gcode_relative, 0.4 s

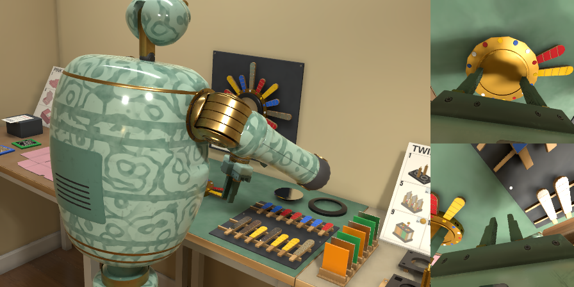R 377 -58 53, -22 12 -97, -43 -90 -2, 24. L 443 142 28, 0 0 -100, -23 -97 0, 80. Base. Camera -728 -812 667, 76 56 -31, 60 -80 5

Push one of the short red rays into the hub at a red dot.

T1 G91 G1 X-61.2 Y-59.2 Z-3.0 A-0.1 B-0.4 C14.9 S23.8
T2 G91 G1 X0.3 Y-0.8 Z0.0 A0.0 B0.1 C-5.6 S87.1
